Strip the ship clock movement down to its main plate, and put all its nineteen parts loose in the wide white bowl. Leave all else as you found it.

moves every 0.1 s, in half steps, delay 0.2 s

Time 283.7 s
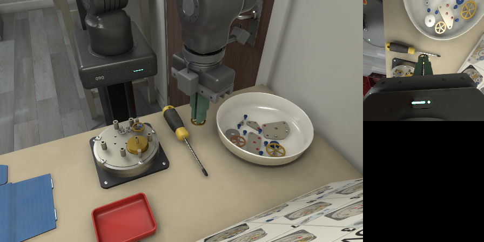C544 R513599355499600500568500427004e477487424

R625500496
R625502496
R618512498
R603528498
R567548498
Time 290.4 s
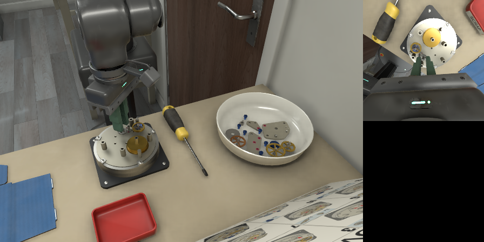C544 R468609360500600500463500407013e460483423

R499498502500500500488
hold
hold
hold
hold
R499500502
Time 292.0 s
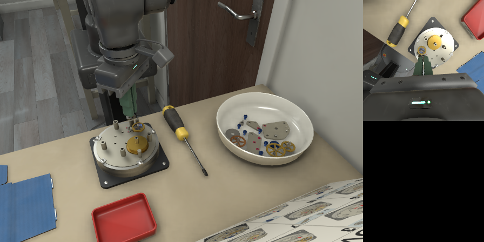C544 R477599361500600500463500407004e461480429

R630500519
R632500520
R629500521
R630500519
R626510518
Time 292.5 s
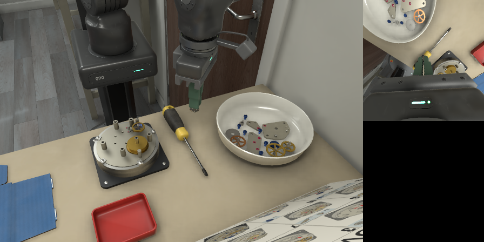C544 R511598366499600500463499407004e475483431

R613524517
R577546512
R538564506
R512560502
R499542502
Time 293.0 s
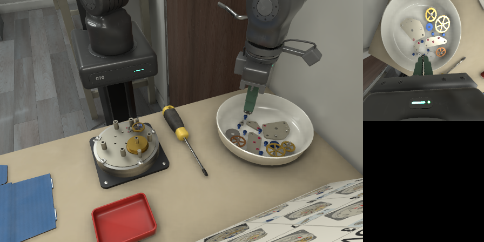C544 R539606370499600500463500407004e492492429

R497526501
R497518501
R497510501
hold
hold
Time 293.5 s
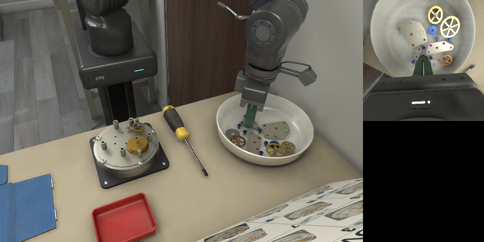C544 R540616370500600500463500407004e497497426

hold
hold
R496498500
hold
R496498500
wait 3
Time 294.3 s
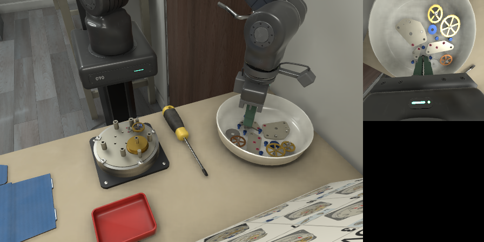C544 R540616370500600500463500407004e497497426

R497498501500500500510
R497498501500500500509
hold
hold
hold
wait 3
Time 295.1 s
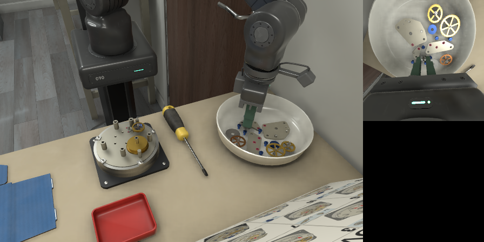C544 R540616370500600500463500407013e497497426

R497484501
R497468501
R492450499500502500500
R482440497500506500500
R447442493500518500500
R412456490500532500500
R388476485500544500500
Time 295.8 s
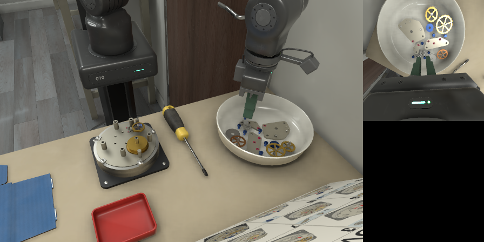C544 R538606369500600500461500408013e493493429

R380492485500548500500
R376498483500550500500
R376498483500550500500
R377498486500550500500
R382500485500550500500
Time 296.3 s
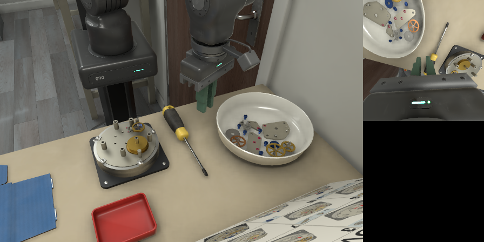C544 R510601365500600500429500430013e476484430

R396504486499550502500
R416510490499546502500
R445518494499532502500
R469522497500518500500
R487516500500508500500
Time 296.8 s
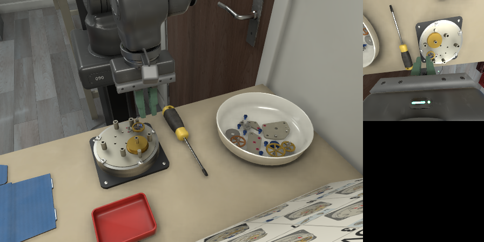C544 R481602361500600500405500469013e464481428

hold
hold
hold
hold
hold
R501498503
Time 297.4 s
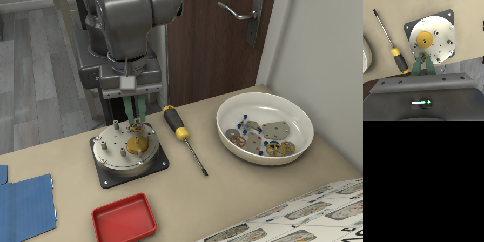C544 R477605360500600500403500477013e463482426

hold
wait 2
R499508502
R499518502
R499520502
R499514502
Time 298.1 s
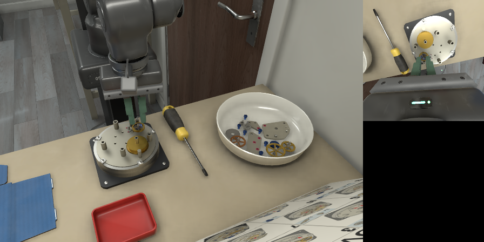C544 R477606360500600500403500477013e463482425

R499506502
hold
hold
R499500502500500500488
hold
hold
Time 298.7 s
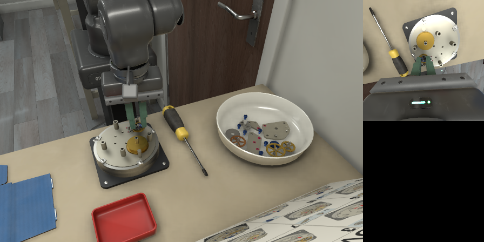C544 R477609360500600500403500477013e464484423

hold
hold
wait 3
R499486502
R501472503
R509456505
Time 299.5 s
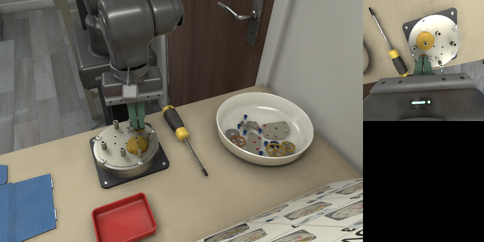C544 R477609360500600500403500477004e465484423

R522446510
R558456522
R594472533
R617488540
R624496545
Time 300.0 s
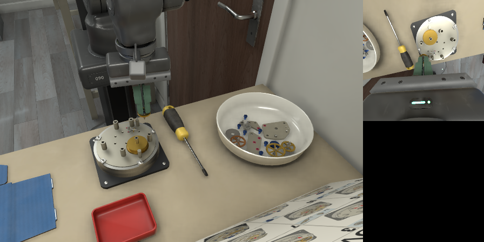C544 R483599363500600500403500477004e464480430

R626500545
R626500545
R623508542
R615520541
R581546529
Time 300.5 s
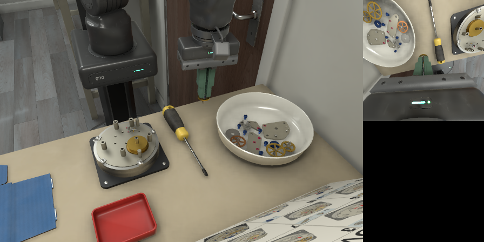C544 R516597374500600500403499477004e477482436

R543566516
R515562506
R501546503
R496530500
R496518500
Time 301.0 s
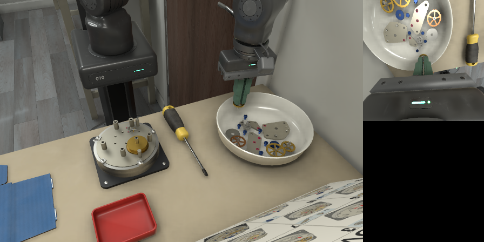C544 R535610380500600500403500477004e491490434

R497508501
hold
hold
hold
hold
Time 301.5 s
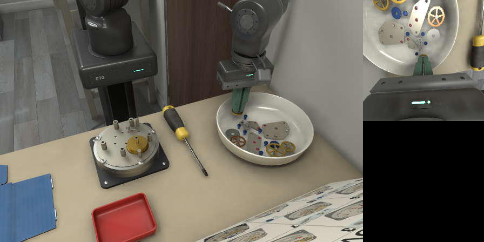C544 R535615380500600500403500477004e493491432

hold
R496498500
hold
hold
hold
R497498501500500500510
R497498501500500500509
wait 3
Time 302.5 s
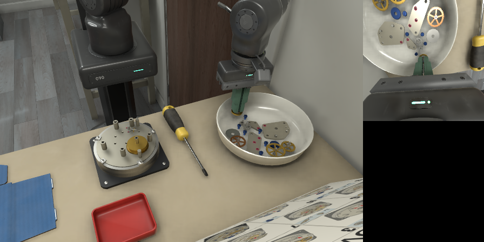C544 R535615380500600500403500477008e493491432

hold
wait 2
R497484501
R497468501
R490450498
R476440495500502500500
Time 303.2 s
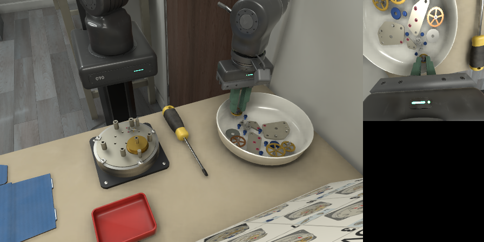C544 R535614380500600500403500477013e493491433

R442448484500510500500
R409464474500516500500
R387482466500520500500
R380492466500522500500
R379498465499522502500
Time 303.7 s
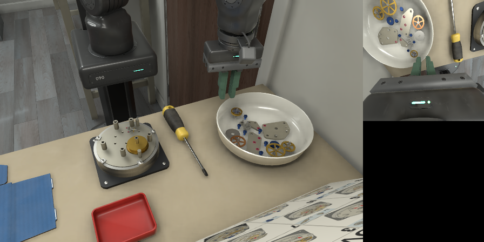C544 R523601377500600500401500483013e482484435

R379498465499522502500
R379500465500522500500
R382500466500524500500
R397504472499524502500
R417510477499520502500
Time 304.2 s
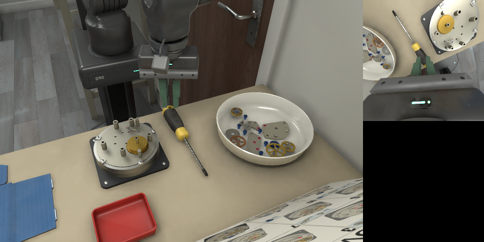C544 R491601367501600500400501504013e467480432

R444518485499514502500
R469522492499508502500
R488516498499504502500
hold
hold
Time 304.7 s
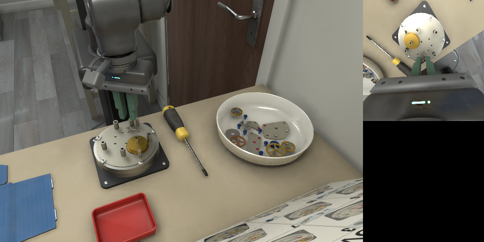C544 R472604361500600500402500520013e461481426

hold
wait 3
R501498503
hold
hold
hold
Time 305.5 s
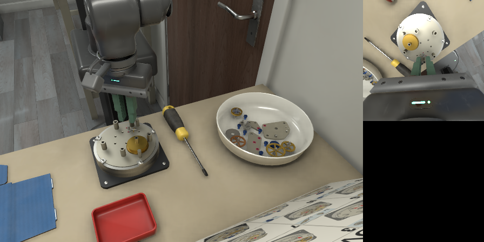C544 R472605361500600500402500520013e461481426

R499510502
R499522502
R499524504
R499520502
R499516502
R497514501
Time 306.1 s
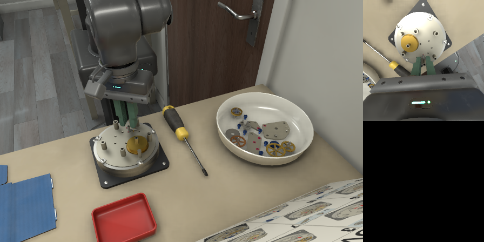C544 R472609361500600500402500520013e462483424

hold
hold
R499498504500500500488
hold
hold
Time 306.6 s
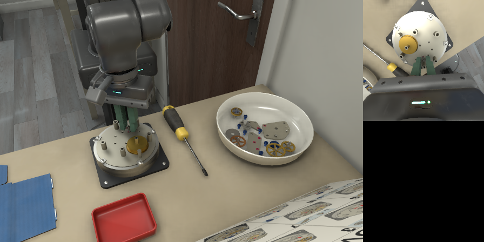C544 R471612361500600500402500520013e463484422

hold
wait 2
R501488503
R502474501
R509456504
R523446507
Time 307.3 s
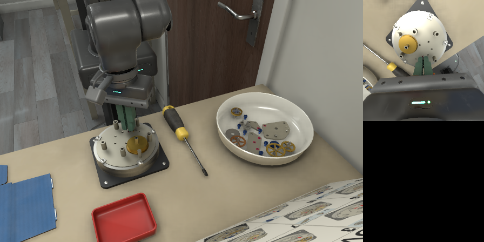C544 R471611361499600500402499521003e463484422

R559454514
R595472521
R619488526
R626496528
R630498530
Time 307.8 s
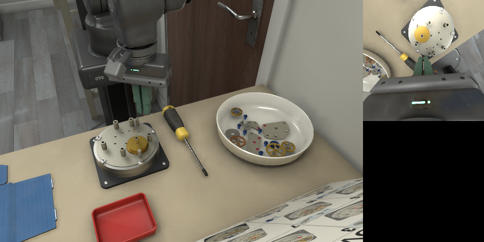C544 R484600364499600500402499521003e465480430

R631500528
R627510527
R617522525
R581546518
R541566509
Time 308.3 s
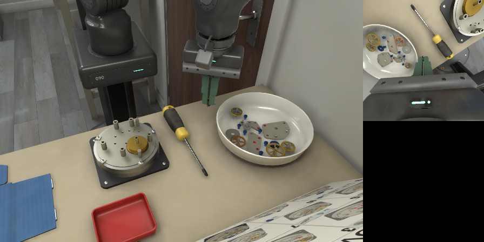C544 R518601371499600500402499520003e481485432

R514560503
R501544503
R497528503
R497518501
R497508501
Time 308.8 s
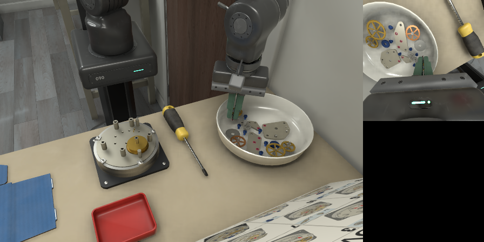C544 R531614373499600500402499521003e492492428

hold
R497500501
hold
hold
hold
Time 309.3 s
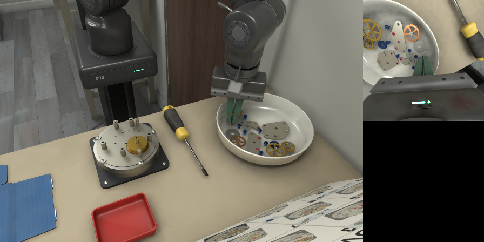C544 R531617373500600500402500520003e493494427

R496498500
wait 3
R497498501500500500510
R497498501500500500509
hold
hold
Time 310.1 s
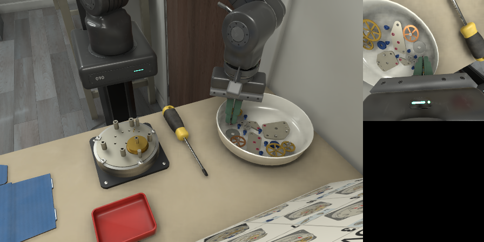C544 R530617373499600500402499520003e493494427

hold
hold
hold
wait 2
R497486501
R497470501500500500538
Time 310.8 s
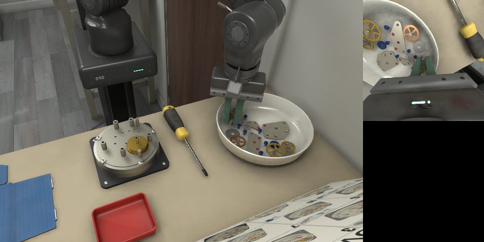C544 R530617373499600500402499520012e493494427

R496452500
R491440496
R465438485500504500500
R434444471501506498500
R408466461501508498500
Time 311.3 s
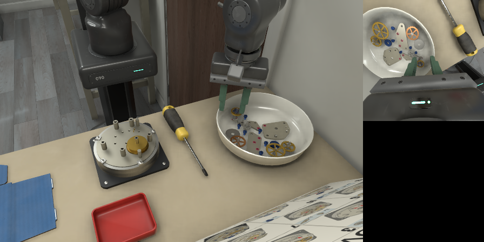C544 R529606372499600500402499521046e489490430

R395488456500508500500
R390498452499508502500
R390498452499510502500
R391498455500510500500
R397500457498510499500
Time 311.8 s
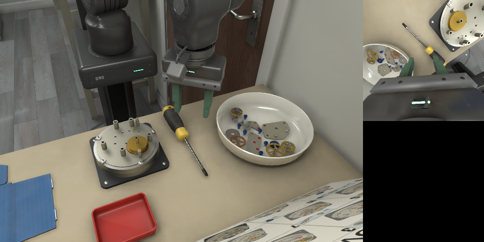C544 R503601361500600500404500528050e475485428

R410504462497510501500
R427510468499508502500
R452518480
R474522490499504502500
R490514498
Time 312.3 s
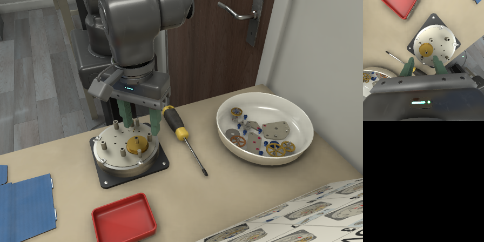C544 R479602350500600500407500536050e465485421

hold
hold
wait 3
R502500501
hold
hold
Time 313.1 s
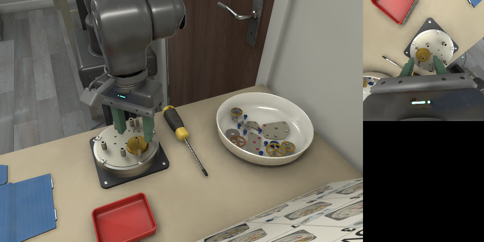C544 R477605349500600500407500537050e465486418

hold
R499510504
R499522504
R499526502
R499522502
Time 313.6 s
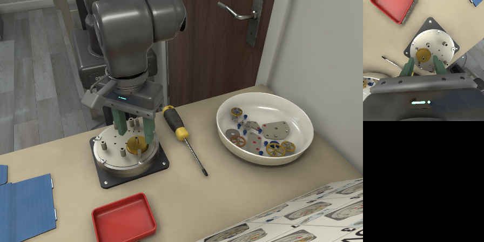C544 R477607349500600500407500537050e465487418

R499518502
R499514502
hold
hold
R499498502501500498460
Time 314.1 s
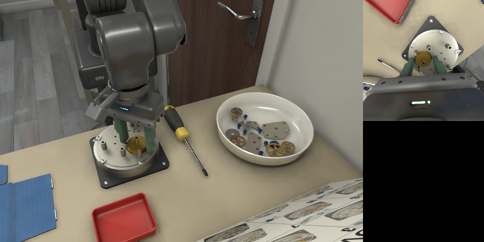C544 R477612349500600500407500537050e466489415

R499498502501500498460
R499500502500500500460
hold
R499498502500500500460
hold
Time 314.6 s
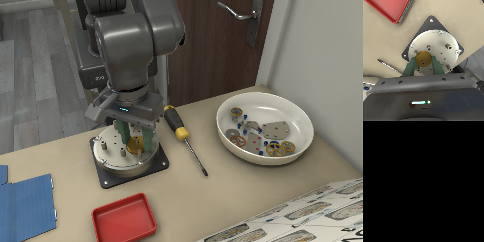C544 R477612349500600500407500537041e466489415

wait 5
R499490502
R499478502
R501460503
R509450505
R541458522
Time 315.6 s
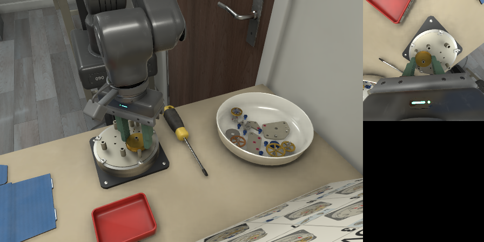C544 R477609349500600500407500537041e466488416

R578476538
R599490548
R609496552
R610498554
R610498554
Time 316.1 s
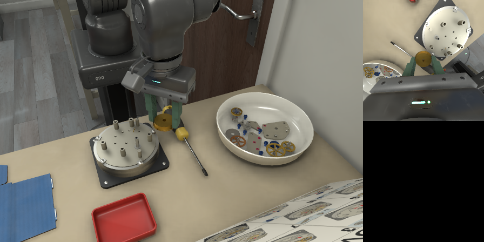C544 R495602357500600500407500537041e470485424

R611498552
R612498553
R610500554
R608502554
R601516549
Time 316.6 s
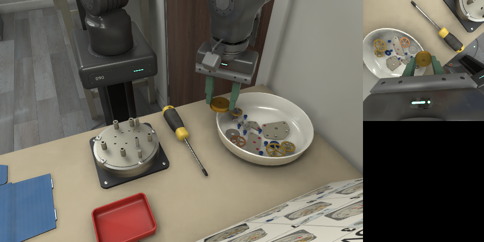C544 R525602372500600500407500537041e483486431

R588532544
R555550529
R523560513
R501552503
R497536501
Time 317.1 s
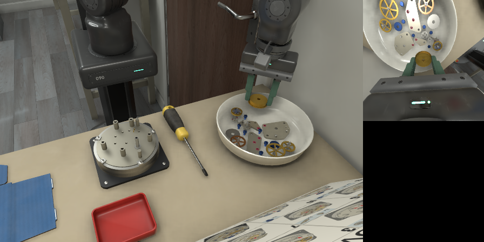C544 R547611382499600500407499537041e497493435

R497522501
R497516501
hold
hold
hold
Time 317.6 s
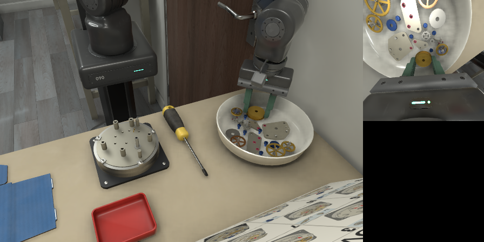C544 R547619382500600500407500537041e501497432

hold
hold
R496498500
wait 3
R497498501500500500510
R497498501500500500508
hold
hold
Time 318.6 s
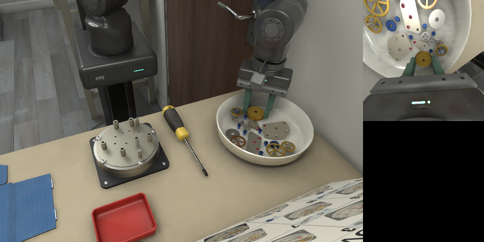C544 R547619382500600500407500537041e501497432

hold
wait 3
R498486499
R498470499
R497450501
R495436502500500500540
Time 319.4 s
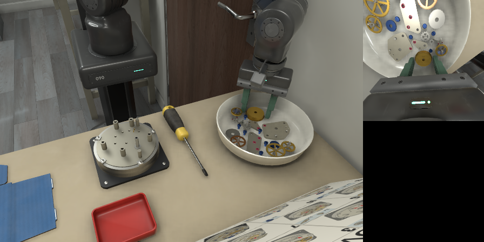C544 R547618382500600500407500537049e501497432

R487420501500500500540
R472412500500500500540
R449420498500500500540
R430434499500500500536
R417446499
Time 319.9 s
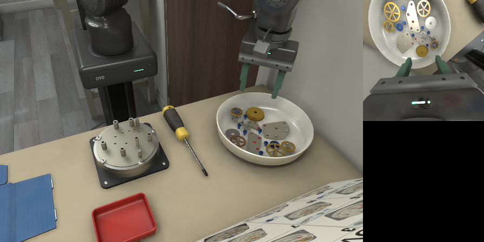C544 R544600382500600500407500537074e492489437

R409454498
R406458499
R406460499
R406460499
R409460498
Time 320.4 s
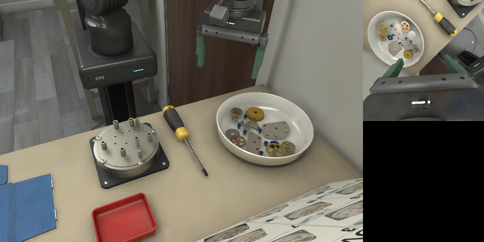C544 R523586381500600500407500537110e474478443

R419464499
R432470500
R449478500
R467484498
R485492501
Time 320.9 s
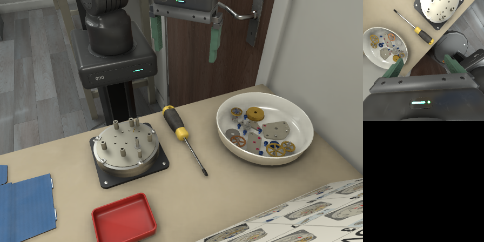C544 R500576381501600500407501537110e460473451

R496498500
hold
hold
hold
hold
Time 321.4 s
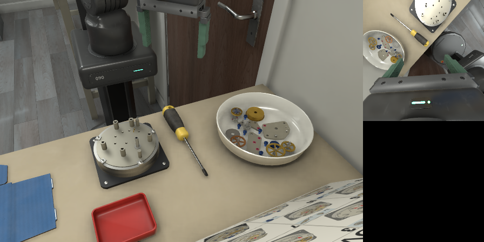C544 R496575380500600500407500537110e457472452

R499500502
hold
hold
hold
hold
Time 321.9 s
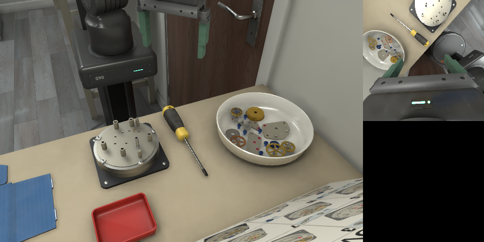C544 R496575380500600500407500537110e458472452

hold
hold
hold
hold
hold
